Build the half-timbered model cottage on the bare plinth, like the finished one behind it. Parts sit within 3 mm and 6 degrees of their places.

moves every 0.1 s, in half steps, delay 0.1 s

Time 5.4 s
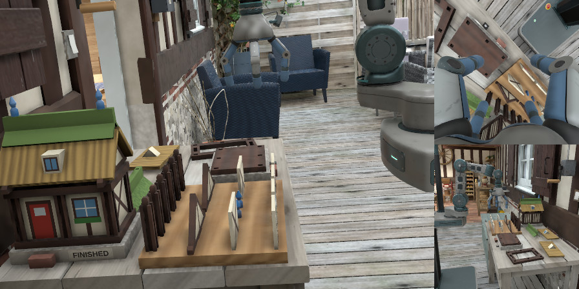C515 R518546573501600500492500400110t500437658i566500658m500566658r434500658e583465556

R404544473t500512500i489500500m500489500r511500500
R404542473501502502500t500512500i489500500m500489500r511500500
R406542472t500512500i488500500m500488500r512500500
R406544472t500512500i488500500m500488500r512500500
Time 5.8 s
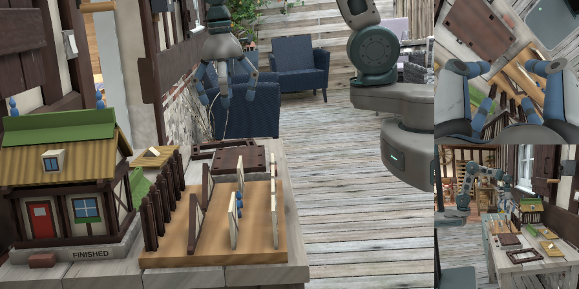C515 R497555567501600500491500400083t500451658i553500658m500553658r447500658e562469555

R406544475500502503500t500513500i487500500m500487500r513500500
R406544475t500513500i487500500m500487500r513500500
R410548474500502503500t500508500i487500500m500487500r513500500
R420552476501502502500t500506500i488500500m500488500r512500500
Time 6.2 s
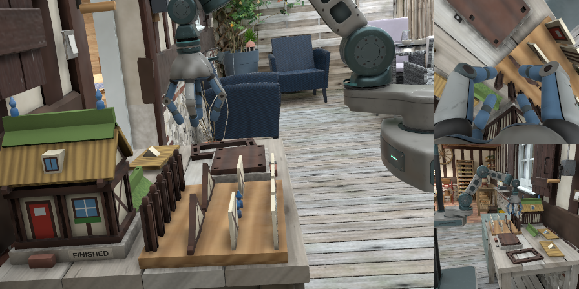C515 R478565561501600500490500401053t500467658i539500658m500539658r461500658e543478552

R446548485t500504498i494500498m500494498r506500498
R471538493t500512496i485500494m500485494r515500494
R490520501t500504499i494500498m500494498r506500498
Rt500506498i488500496m500488496r512500496
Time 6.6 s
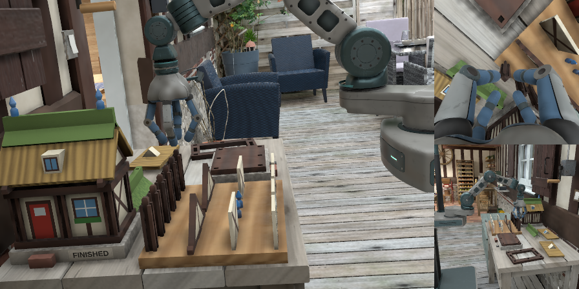C515 R468574557501600500489500401031t500476655i526500655m500526655r474500655e535484550

Rt500495502i506500503m500506503r494500503
Rt500495502i505500503m500505503r495500503
hold
hold
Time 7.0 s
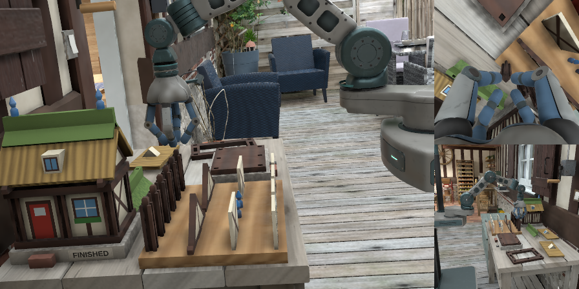C515 R467574558500600500489500401035t500473657i527500657m500527657r473500657e535484550

R500514500
R498528501498500501500
R498538501
R500540503
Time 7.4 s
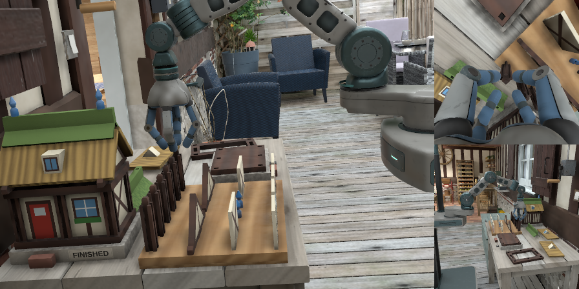C515 R467577558500600500489500401037t500472657i528500658m500528658r472500658e534485550

R500538500
R500530500
R500516500
hold
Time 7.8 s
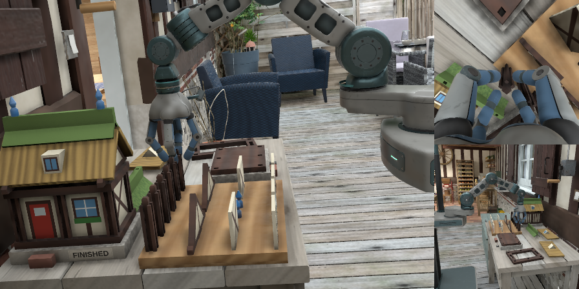C515 R467586558500600499489499401037t500472657i528500658m500528658r472500658e532488551

R500500500
Rt500506500i494500500m500494500r506500500
Rt500512500i488500500m500488500r512500500
Rt500512500i488500500m500488500r512500500
Rt500507500i493500500m500493500r507500500
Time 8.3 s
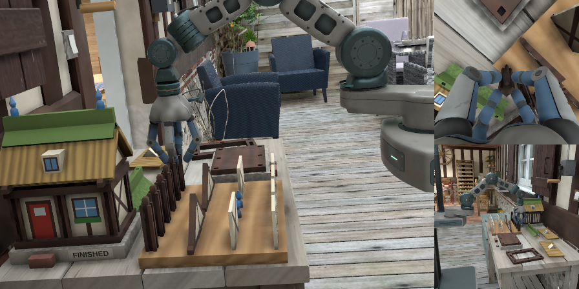C515 R467586558499600500489499401028t500477658i524500658m500524658r476500658e532488551

Rt500504498i493500497m500493497r507500497
Rt500509494i485500491m500485491r515500491
Rt500514491i478500486m500477486r522500486
Rr521500487
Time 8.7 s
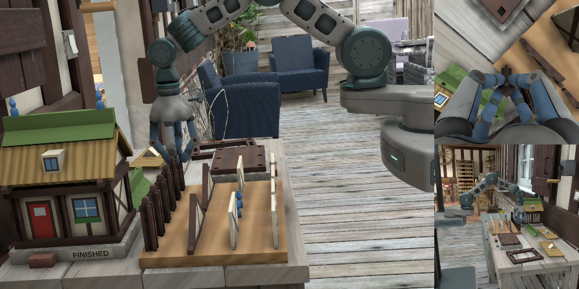C515 R467586558499600500489499401016t500483657i517500657m500517657r483500657e532488551

R500496500t500513493i480500488m500479488r520500488
R500484500
R500472500
R500466500
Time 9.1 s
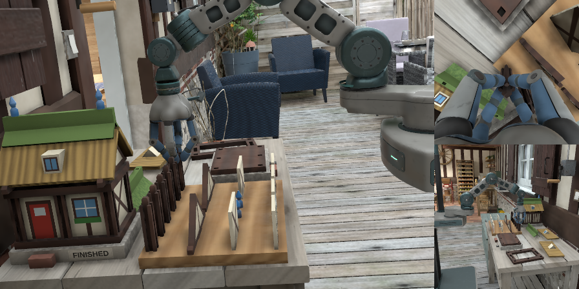C515 R467584558499600499489499401015t500483656i517500656m500517657r483500657e533487551

R500468500e513494503
R500478500
hold
hold
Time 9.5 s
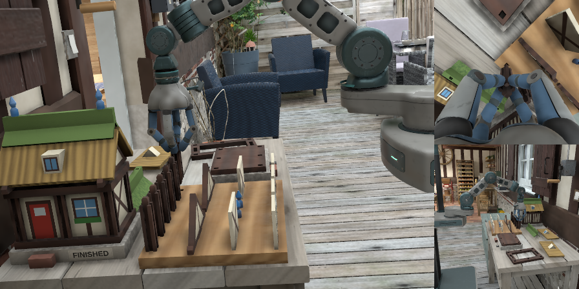C515 R467578558499600500489499401015t500483656i517500656m500517657r483500657e534486551

hold
R507498518
R515494537
R528490565
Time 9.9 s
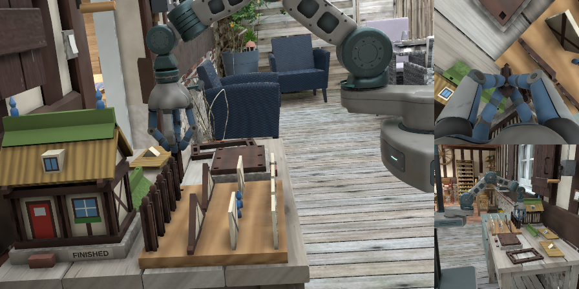C515 R468578560499600500489500401015t500483656i517500656m500517657r483500657e535485553

R536488587
R541488599497498500500
R542488600
R541486599
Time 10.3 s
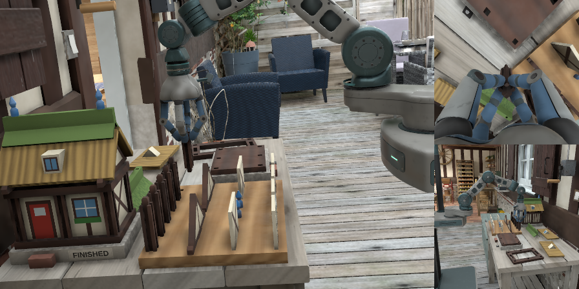C515 R476575579500600498490498401015t500483656i517500656m500517657r483500657e542484563

R540484600
R541486602500500500500
R542488600
R541486599498498501500
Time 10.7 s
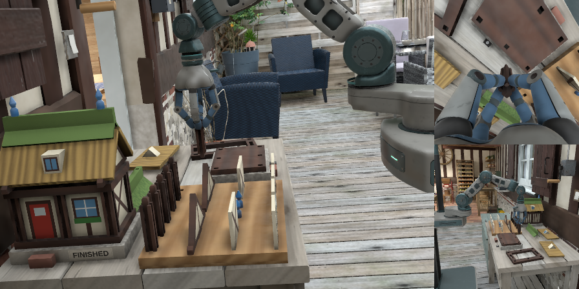C515 R484572600499600498490498401015t500483656i517500656m500517657r483500657e547485574

R541486599
R540494597
R536506587
R523518559500500500500
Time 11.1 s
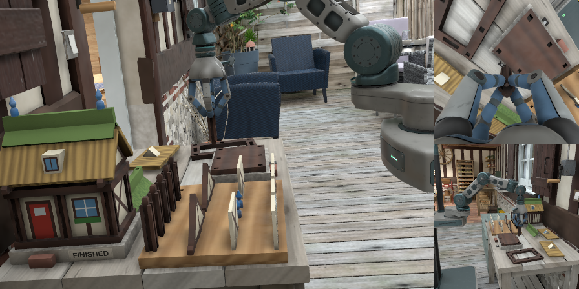C515 R493571621499600497491497400015t500483656i517500656m500517657r483500657e551488584

R512522529
R503516510
hold
hold
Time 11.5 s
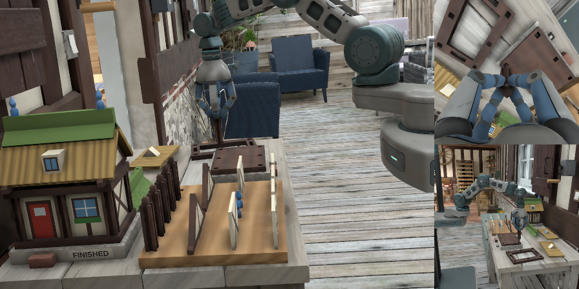C515 R495574628499600497491497400015t500483656i517500656m500517657r483500657e551491587

hold
R500508497
R502518499500498500500
R502522499t500512494
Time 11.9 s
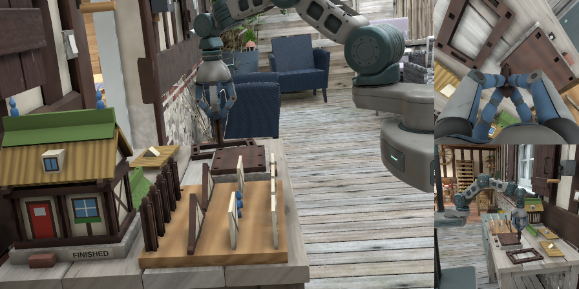C515 R495575628499600497491497400015t500483656i517500656m500517657r483500657e551491587

R502522499
R500520500
R500516500
R500510500
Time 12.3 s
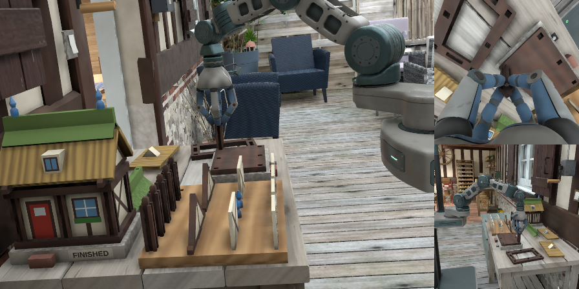C515 R495580627499600497492497400015t500483656i517500656m500517657r483500657e550492587

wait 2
Rt500506497i490500495m500489494r510500495
Rt500501500i501500500m500501500r501500500
Rt500498500i502500500m500502500r498500500
Rt500496500i504500500m500504500r496500500
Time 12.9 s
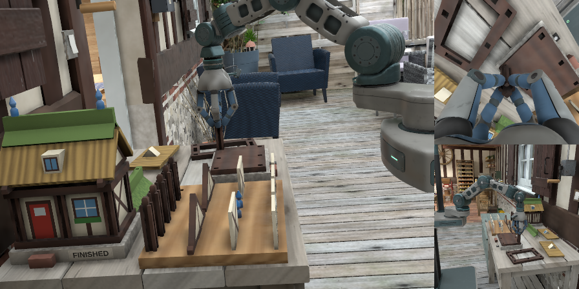C515 R496581627499600497492497400018t500482657i519500657m500519657r482500657e550492587

Rt500493500i507500500m500507500r493500500
Rt500491500i508500500m500508500r492500500
Rt500495501i505500501m500505501
Rr497500501
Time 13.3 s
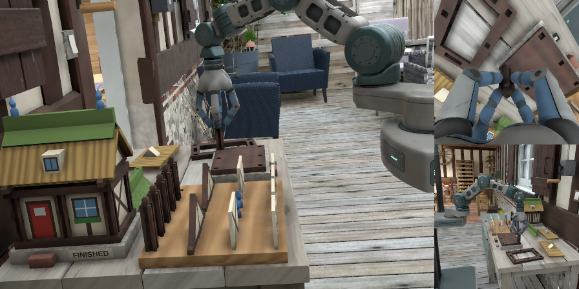C515 R496581627499600497492497400032t500475657i525500657m500525657r475500657e550492587

R500490500m500501500r499500500
R500474500
R497458497
R496444493
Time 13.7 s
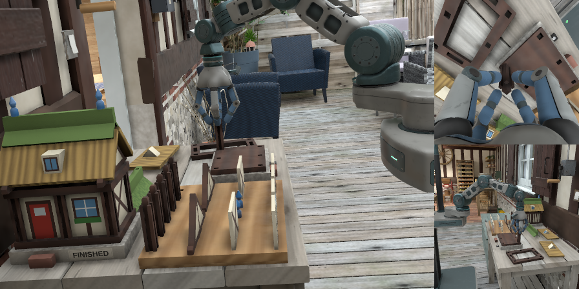C515 R495576627499600497492497400034t500474657i526500658m500527657r474500657e551491587

R491448474t500498500i502500500m500502500r498500500
R481462446e504478473
R472480419t500498500
R468494406500502500500
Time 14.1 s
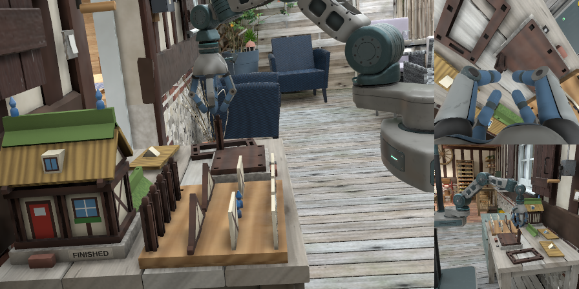C515 R493568619499600497492497400037t500472657i528500658m500528657r472500657e552487583

R463500400
R462502399
R463500400502500499500
R466500401
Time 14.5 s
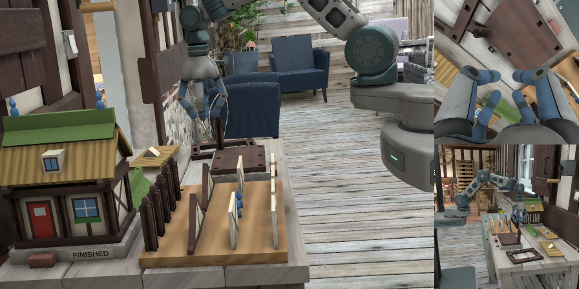C515 R484568595499600498491498400038t500472657i528500658m500528657r472500657e549481570

R465502399
R465502399500502500500
R465502399
R466502401
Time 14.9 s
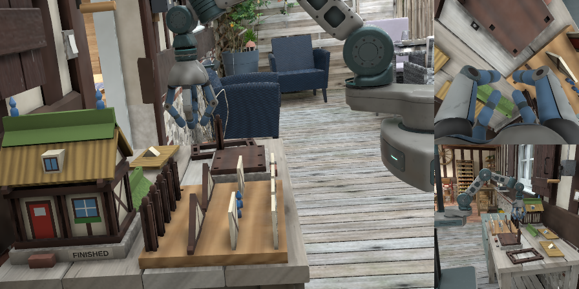C515 R477568573499600499490499401038t500472657i528500658m500528657r472500657e544480559

R465502402502500499500
R465500402
R465506402
R467514408500502500500
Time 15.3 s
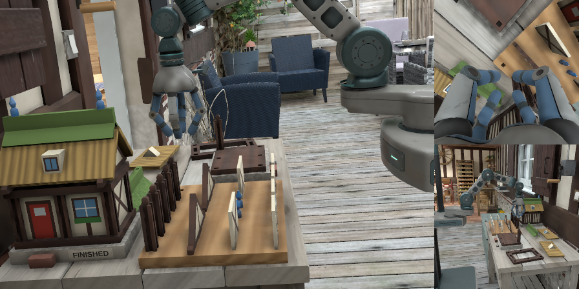C515 R470569552500600500490500401038t500472657i528500658m500528657r472500657e538481548

R474522425
R484528456
R493522482
hold
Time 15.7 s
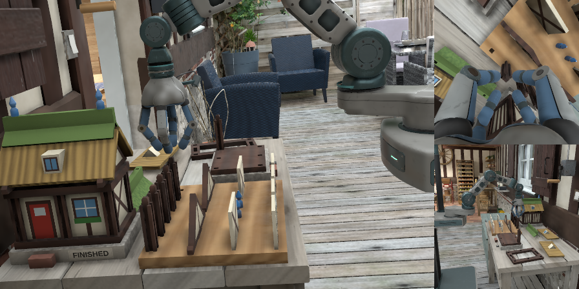C515 R466574541500600500489500401038t500472657i528500658m500528657r472500657e534483542

R500502500
R500500500
hold
hold
R498512501
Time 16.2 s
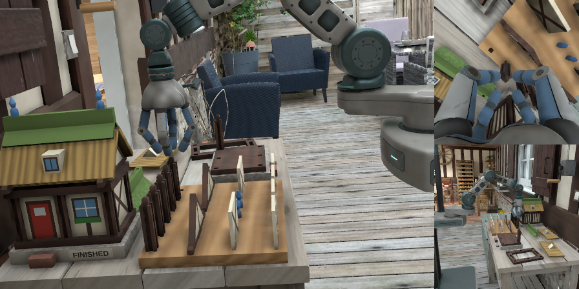C515 R466574541500600500489499401038t500472657i528500658m500528657r472500657e533483542

R497528503
R497538503
R498542501e491518505
R500538500e491518505
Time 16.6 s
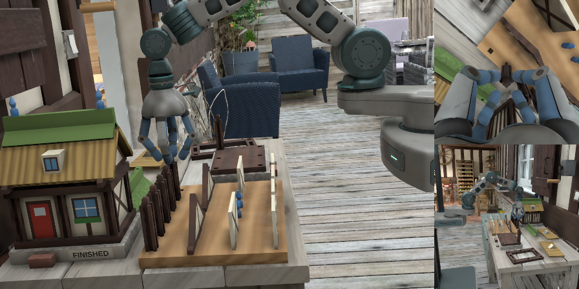C515 R465581541500600499489499401038t500472657i528500658m500528657r472500657e531486542

R501530502
R500516500
hold
hold
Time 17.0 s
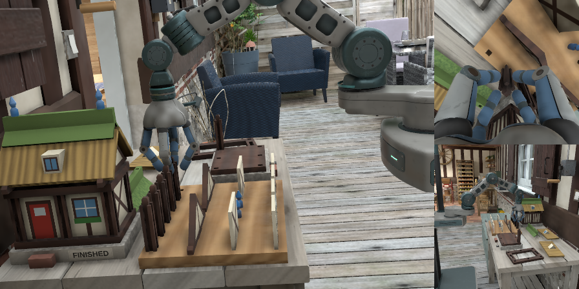C515 R465586542500600499489499401038t500472657i528500658m500528657r472500657e530488543

Rt500506500i493500500m500494500r505500500
Rt500512500i487500500m500488500r511500500
Rt500512500i487500500m500488500r511500500
Rt500511500i492500499m500488500r512500500
Rt500503500m500495500r505500500
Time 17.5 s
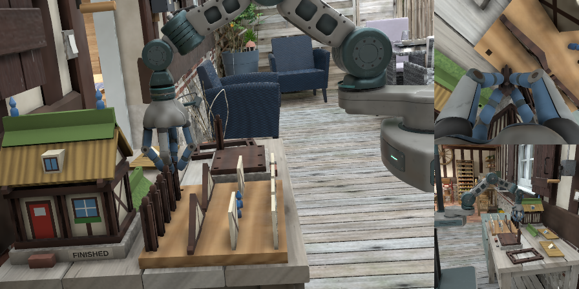C515 R465586542500600499489499401020t500481658i519500658m500520658r479500657e530488543

Rt500504497i493500496m500494496r504500497
Rt500509494i483500491m500486491r512500492
Rt500515491i477500486m500478486r520500487
R500498500i476500487m500478487r521500488
